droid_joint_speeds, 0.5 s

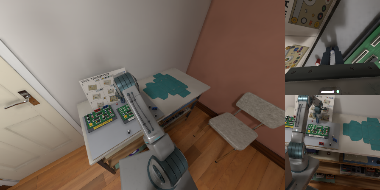R joints -21 55 -13 76 14 51 39, 665 142 32, -1 0 -100, -57 -82 0, 11. Torso joints 511. Base. Camera 3 128 727, 70 -20 -69, -27 -96 0

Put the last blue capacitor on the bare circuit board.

[0.03, -0.14, 0.08, 0.09, -0.12, 0.04, -0.34, 1.00, 0.000, 0.000, 0.000, 0.000]
